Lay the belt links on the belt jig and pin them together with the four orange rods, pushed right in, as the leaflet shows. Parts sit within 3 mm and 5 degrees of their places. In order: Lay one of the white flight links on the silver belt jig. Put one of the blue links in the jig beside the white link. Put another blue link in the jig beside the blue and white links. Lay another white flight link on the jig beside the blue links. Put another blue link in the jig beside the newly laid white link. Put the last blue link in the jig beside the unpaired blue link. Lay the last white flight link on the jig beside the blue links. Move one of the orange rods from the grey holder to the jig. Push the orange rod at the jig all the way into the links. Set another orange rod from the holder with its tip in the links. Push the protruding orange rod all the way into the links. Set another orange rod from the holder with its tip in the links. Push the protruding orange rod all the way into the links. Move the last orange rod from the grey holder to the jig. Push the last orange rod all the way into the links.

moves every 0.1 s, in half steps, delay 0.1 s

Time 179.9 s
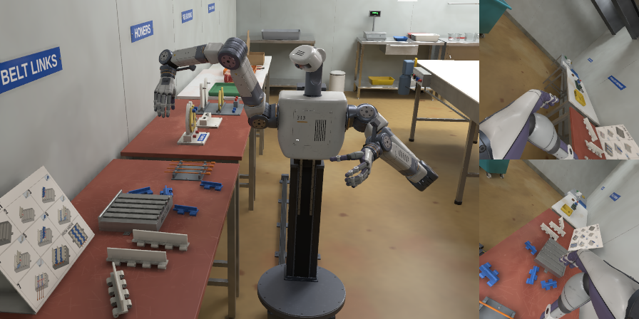C521 R428627721500600500490500401096t515488623i521606624m504606625r487607622l472604602e494566706 L584644604404516477475486596096t515512623i521394624m504394625r487393622l472396602e682682674

hold
Lm500502500
Li498500500m500519499r500511501l500502501
Li496500500m500544485r500542494l502524507
Li495500500m502556462r502564467l506554496
Lm502542456r503552448l507562468
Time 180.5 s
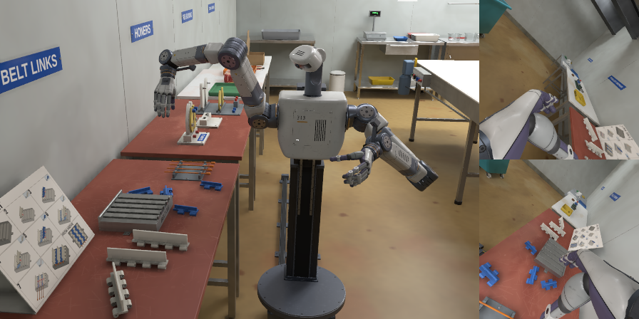C521 R428627721500600500490500401096t515488623i521606624m504606625r487607622l472604602e494566706 L584644604404516477475486596081t515512623i518394624m504438610r488435615l474421609e682682674

Li498500500m502519468r502524454l504539454
Lr501504475l502512462
Lm500502493
Lm500500495r500500498
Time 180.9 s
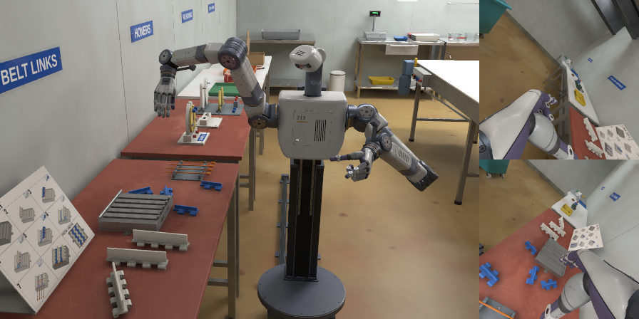C521 R428627721500600500490500401096t515488623i521606624m504606625r487607622l472604602e494566706 L584644604404516477475486596072t515512623i516395624m506457578r490460568l479461562e682682674

Rm500498500 Lr500500498l500500498
Ri498500500m500481499r500489501l500498501
Ri496500500m500456485r500458494l502476507
Ri495500500m502444462r502436467l506446496
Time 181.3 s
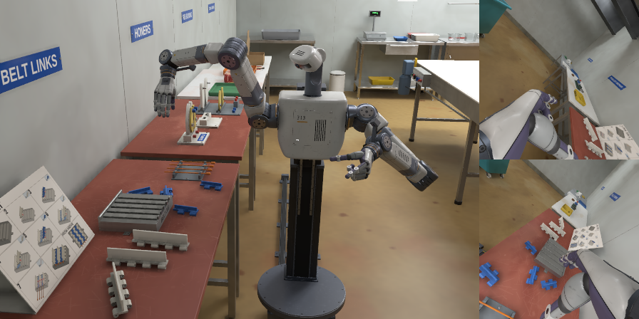C521 R428627721500600500490500401096t515488623i520606624m504595625r487600622l472603603e494566706 L584644604404516477475486596072t515512623i516395624m506456574r490460566l478461560e682682674

Rm502457456r503448447l507438468
Ri498500500m502481468r502475456l504461454
Rl502488462
Rm500499494
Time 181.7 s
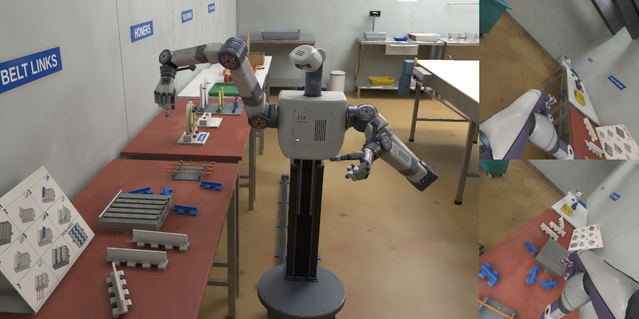C521 R428627721500600500490500401071t515488623i516604624m506544580r490540572l478538570e494566706 L584644604404516477475486596072t515512623i516395624m506456574r490460566l478461560e682682674

Rm500500495r500501495l501500494
R500496500l500500498 L500496500
R500488500e500488500 L500488500e500488500
R500476500e500474500 L500476500e500476500
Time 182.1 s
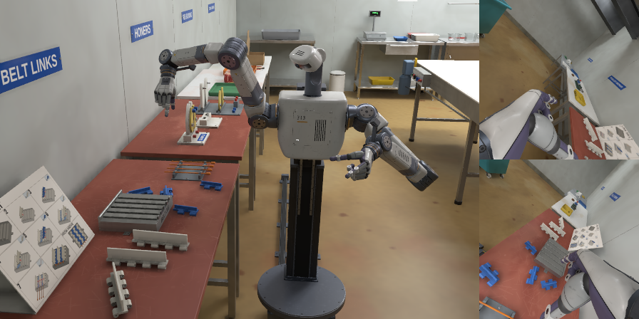C521 R428626721500600500490500401072t515488623i516605624m506544574r490540567l479539560e494565706 L584643604404517477475486596072t515512623i516395624m506456574r490460566l478461560e682681674

R500466500e500464500 L500464500e499464502
R500456500e500458500 L500456500e501456498
R500446500e502456501 L500448500e500452496
R500450500e502456501 L500452500e499454497
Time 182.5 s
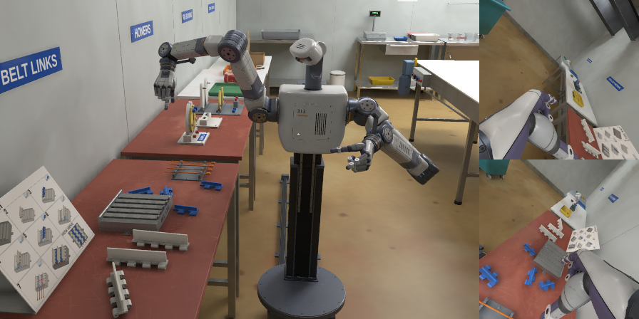C521 R428616721500600500490500401072t515488623i516605624m506544574r490540567l478539560e495557706 L584634604404516477475486596072t515512623i516395624m506456574r490460566l478461560e682672674

R500456500e500458500 L500454500e498456499
R500458500e500458500 L500458500e500458500
R500458500e500458500 L500456500e500458500
R500460500e500458500 L500460500e501458503
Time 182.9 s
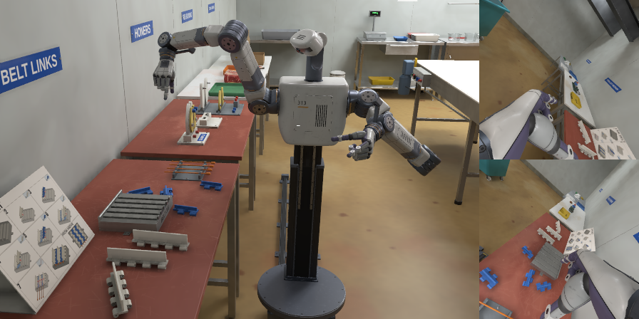C521 R428608721500600500490500401072t515488623i516605624m506544574r490540567l478539560e495550706 L584625604404516477475486596072t515512623i516395624m506456574r490460566l478461560e681665673

R500460500e500458500 L500460500e502458501
R500460500e500460500 L500460500e500460500
R500460500e500460500 L500460500e500462500
R500460500e500460500 L500460500e499460502
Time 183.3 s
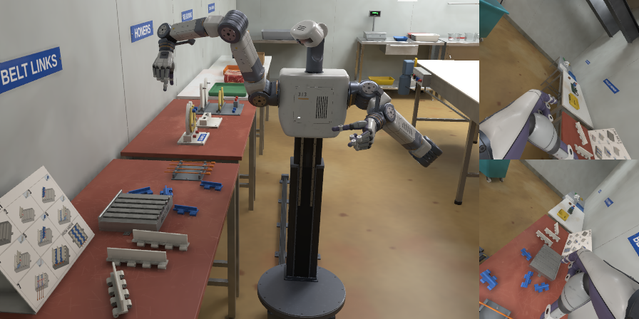C521 R428598721500600500490500401072t515488623i516605624m506544574r490540567l478539560e495539706 L584615604404516477475486596072t515512623i516395624m506456574r490460566l478461560e681653673

R500458500e500458500 L500460500e500458500
R500460500e500458500 L500460500e502458501
R500460500e500460500 L500460500e500460500
R500460500e500460500 L500458500e500460500
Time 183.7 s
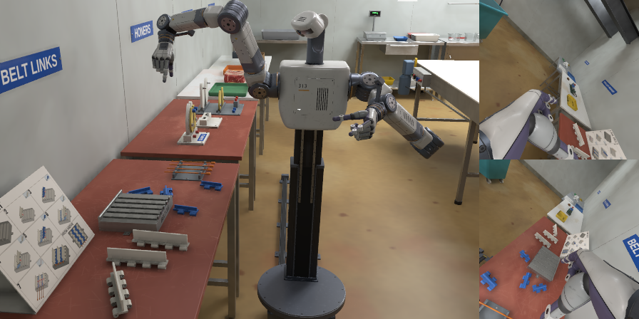C521 R428589721500600500490500401072t515488623i516605624m506544574r490540567l478539560e495530706 L584607604404517477475486596072t515512623i516395624m506456574r490460566l478461560e681645673

R500460500e500460500 L500460500e500460500
R500466500e498460499 L500466500e501464503
R500474500e496462498 L500476500e501468507
L500488500
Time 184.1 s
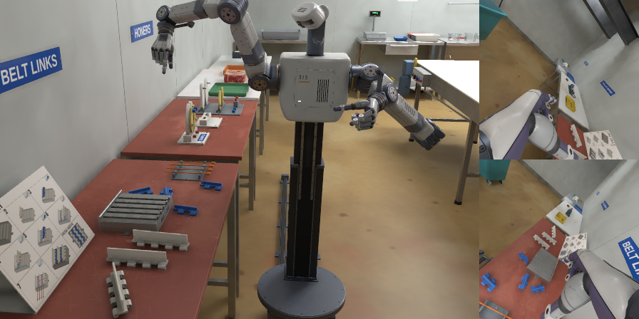C521 R428583721500600500490500401072t515488623i516605624m506544574r490540567l478539560e495524706 L584600604404516477475486596072t515512623i516395624m506456574r490460566l478461560e681638674

hold
R500500500
hold
hold
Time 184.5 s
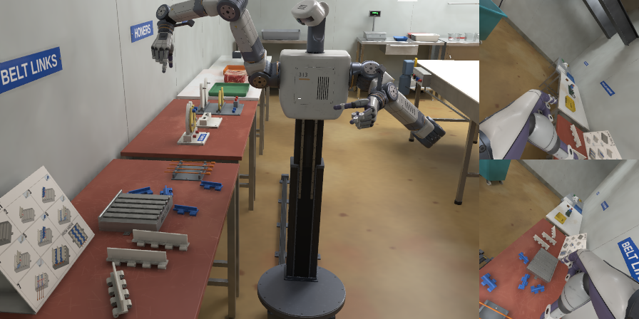C521 R428582721500600500490500401072t515488623i516605624m506544574r490540567l478539560e494521706 L584599604404517477475486596072t515512623i516395624m506456574r490460566l478461560e682636674

hold
B501500497
B504500491
B508500483
B512500475
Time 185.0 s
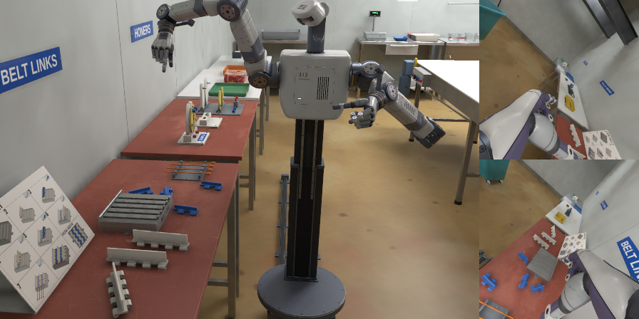C521 R427582723500600500488500401072t515488623i516605624m506544574r490540567l478539560e493521707 L582599603404516479476487596072t515512623i516395624m506456574r490460566l478461560e679636670

B516500467
B519501460
B523502453
B526503447
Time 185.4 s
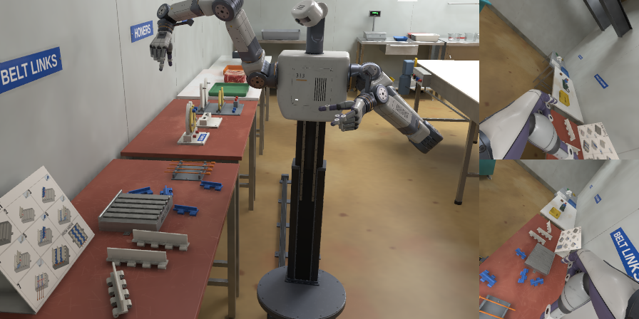C521 R424582732500600500477500403072t515488623i516605624m506544574r490540567l478539560e487521709 L564599596402517489487486598072t515512623i516395624m506456574r490460566l478461560e668636650

B530505441
B533506435
B535508431
B537511427
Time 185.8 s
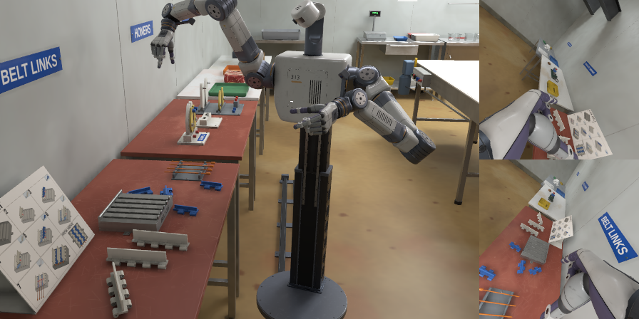C521 R423582748500600500459500409072t515488623i516605624m506544574r490540567l478539560e481521714 L535599588402516508506486599072t515512623i516395624m506456574r490460566l478461560e646636620

B540514423
B541517420
B540520419
B539523420
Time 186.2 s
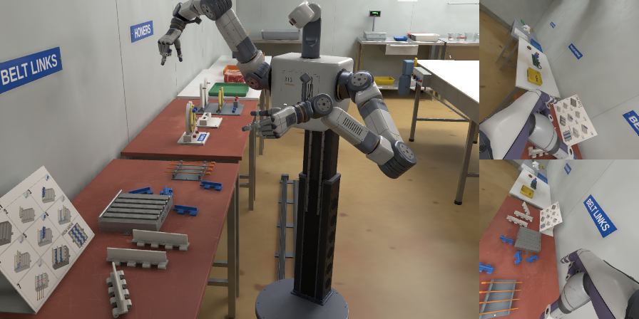C521 R429582766500600500439500421072t515488623i516605624m506544574r490540567l478539560e478521719 L500599584406516531529486595072t515512623i516395624m506456574r490460566l478461560e616636588

B538525419
B535527420
B533529421
B530529424
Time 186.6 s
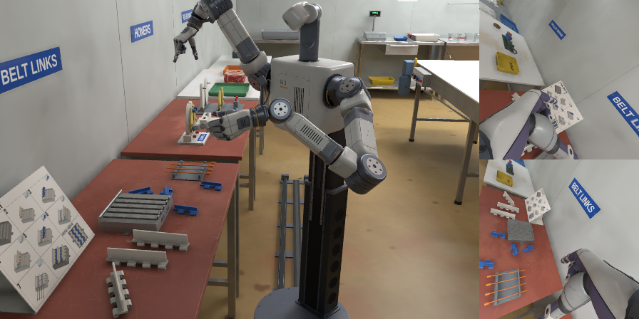C521 R445582780500600500421500439072t515488623i516605624m506544574r490540567l478539560e481521723 L468599586417517553552486585072t515512623i516395624m506456574r490460566l478461560e583636562

B527529426
B523528431
B519527436
B516526440
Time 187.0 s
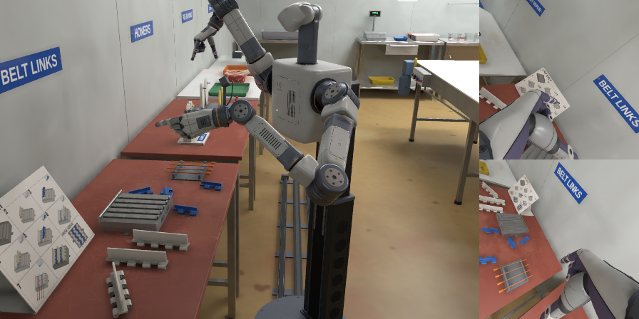C521 R463582789500600500411500455072t515488623i516605624m506544574r490540567l478539560e486521725 L448599594429516569567486573072t515512623i516395624m506456574r490460566l478461560e560636550

B513524446
B511521452
B508517460
B506514467
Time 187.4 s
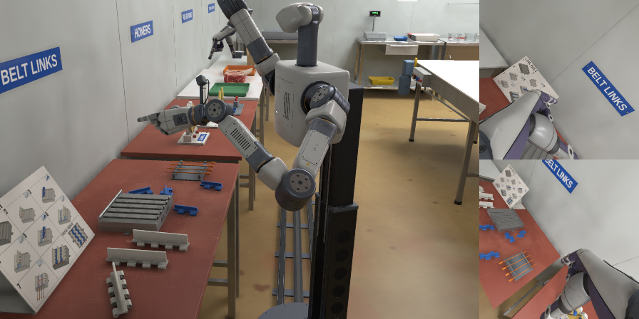C521 R484582794500600500404500473072t515488623i516605624m506544574r490540567l478539560e496521727 L434599605443516581580486559072t515512623i516395624m506456574r490460566l478461560e533636541

B505511474
B502508483
B501504491
hold
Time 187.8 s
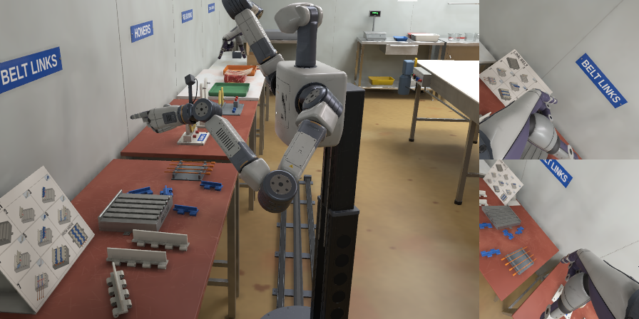C521 R493582795500600500402500480072t515488623i516605624m506544574r490540567l478539560e499521727 L429599610449517584583486553072t515512623i516395624m506456574r490460566l478461560e526636539

hold
hold
hold
hold
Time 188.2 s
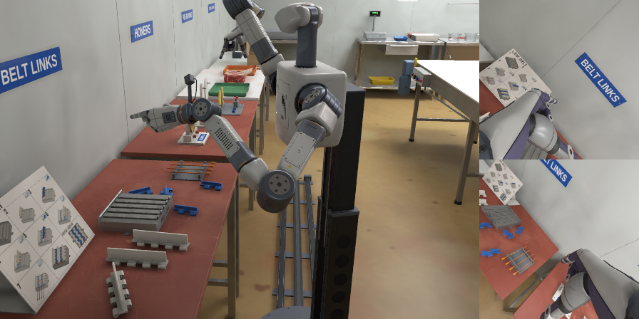C521 R493582796500600500402500480072t515488623i516605624m506544574r490540567l478539560e499521727 L429599611449517584584486553072t515512623i516395624m506456574r490460566l478461560e526636539

hold
R505498498502502496500t500510501i499490501 L500500496504500497500t500490501i499510501
R513498497502504492500t500512501i499489501 L499502493509500495500t500488501i499511501
R526496493505508485500t500513501i500487501 L497508483515502492500t500487501i500513501
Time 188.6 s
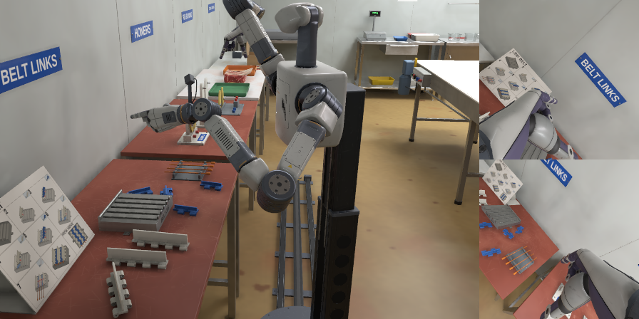C521 R494582795502600501402502481064t515493624i515599625m506544574r490540567l478539560e498521726 L429599610449516585583484553064t515507624i515401625m506456574r490460566l478461560e526636539

R539494488506510478500t500512500i500487500 L496514476522502486500t500488500i500513500
R546490483509514473500t500513500i500487500 L495522464527500482500t500487500i500513500
R553488479509516469500t500513500i500488500 L495530460528500478500t500487500i500512500
R552486476510516467500t500512500i500488500 L494540457528498476500t500488500i500512500
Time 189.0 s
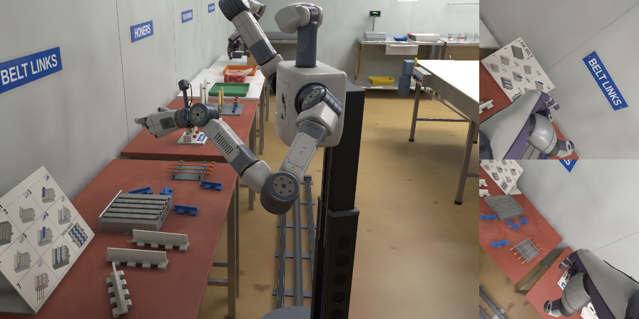C521 R502581793516599504402516488043t515506624i515585625m506544574r490540567l478539560e495523722 L428601606451508587582470549043t515494624i515415625m506456574r490460566l478461560e529637538

R550484476511518465500t500511500i500488500 L494548457528494474500t500489500i500512500
R549482473511518465500t500509500i500488500 L493554459527492473500t500491500i500512500
R548482470508518466500t500509500i500490500 L496556458526490475500t500491500i500510500
R545480467507518468500t500509500i500495500e471528463 L498558459526488475500t500491500i500505500
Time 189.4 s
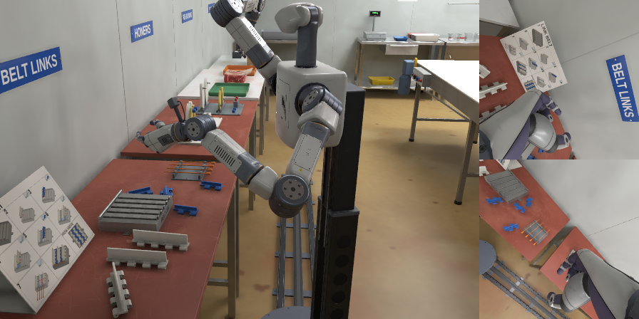C521 R514577788540591507408540503022t515520624i515571625m506543574r490540567l478539560e487528714 L427611596449500586572445543022t515480624i515429625m506456574r490460566l478461560e535639536

R545478464509520469500t500501499i500497499r500500499e469530463 L498560459526486475500t500499499i500503499
R542476460510520467500t501512497i502485496m500500498r500500498l501500498e467536464 L501560462525484477500t501488497i502515496m500500498r500499498l501500498
R539478457508520466500t500504499i500495499m501500500r500500499l501500500e466540465 L502560465525482477500t500496499i500505499m501500500r500499500l501500499
R536478455507520468500t501516496i502486496m500500498r500500498l500500498e461550474 L502560468525480477500t501484496i502514496m500500498r500499498l501500498
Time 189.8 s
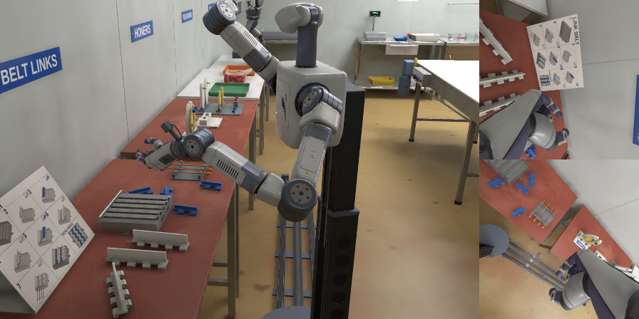C521 R524572780561579505422560518011t515527624i516563624m506543574r490540566l479539559e480534706 L426623588440494580556426537011t515473624i516437624m506456574r490460566l478461560e541642536

R532476453507520468500t500497501i499508502m500500501r500500501l500500501e448568492 L503556472524480478500t499503501i498492502m500500501r500500501l500500501
R529474450507520468500t500503500i500498500m499500500r500500499l500500499e439584506 L505552476525478481500t500497500i500502500m499500500r500501500l500501500
R527474449507522468500t499492503i498510503m500500502r500500501l500500501e442592518 L507548481524478483500t499508503i498490503m500500502r500500501l500500501
R524474447507522468500m500500501e447596525 L509546487525476486500m500500501r500500501
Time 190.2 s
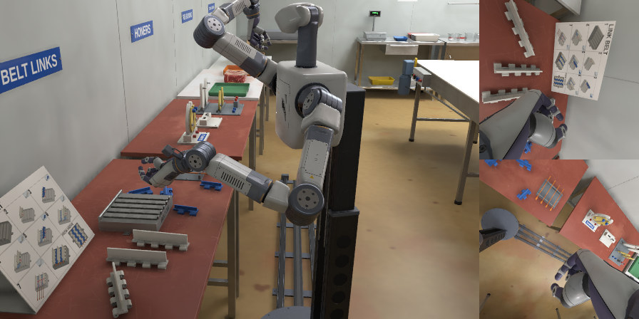C521 R533565767580560498444576533002t516534623i516558624m506543573r490540565l479539559e467553704 L427636580426491566536411528002t515466623i516442624m506456574r490460565l479461559e547647538

R521474444507522468500e455596536 L510542489527476486500i499494501
R519474438507522468500e463596540 L512538495527476486500
R515476438506522470500e473590547 L513532500527476486500
R511476436504522469500e480584541 L513528504528476489500
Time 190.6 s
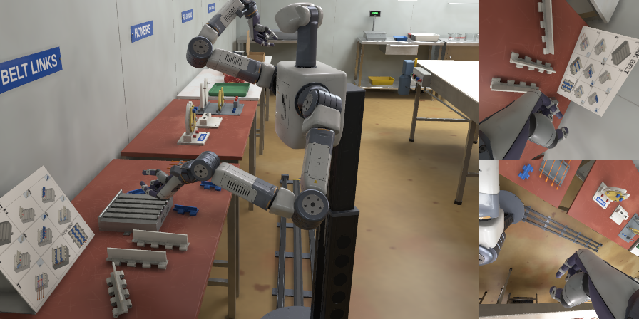C521 R537559754591540487469584545009t515529625i515564625m506544575r490540566l478539559e459573712 L428645577414488550522404515010t515471625i515436625m506456575r490460566l479461560e551653543

R508476435505522467500e487574522 L513526506528476489500
R504476433507522468500e492560503 L514526507529476487500
R500476431506522470500 L514524507527476486500
R497478429504522469500 L513522511527476486500
